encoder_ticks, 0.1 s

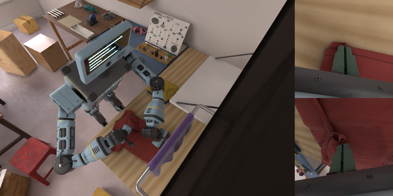R joints 88 49 -64 124 -87 73 -116, 387 -97 821, -16 56 -81, 1 -82 -57, 2. L joints 119 -5 -102 63 -123 90 -113, 642 3 806, 47 37 -80, 3 -91 -41, 2. Torso joints 331. Base. Camera 798 -365 1854, -38 44 -81, 79 62 -4
3049,2603,1325,3459,1063,2882,726,2,3397,1989,889,2762,651,3074,767,2,331,0,0,2048

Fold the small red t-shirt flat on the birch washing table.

3051,2609,1307,3448,1069,2869,705,4,3396,1982,886,2753,650,3075,765,1,330,0,0,2048
